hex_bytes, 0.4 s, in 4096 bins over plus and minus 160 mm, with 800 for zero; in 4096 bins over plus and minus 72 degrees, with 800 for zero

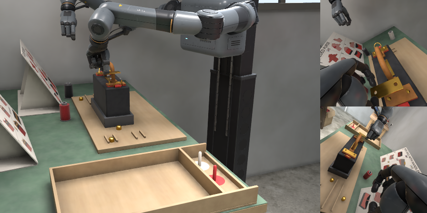R -402 235 1636, 0 100 0, 11 0 -99, 9, tips 17 29 107, 25 64 109, 6 44 75, -13 40 67. L -207 306 1279, 12 99 3, 51 -3 -86, 10, tips 17 -27 108, 25 -62 109, 6 -45 64, -14 -42 57. Base. Camera 519, 0 32 95, 100 -1 0

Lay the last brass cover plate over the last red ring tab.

800800800800800800E8A80080080080080080080080080080080080081280F8398037FB7F8FFF800800800800800800800800800800800800800800800
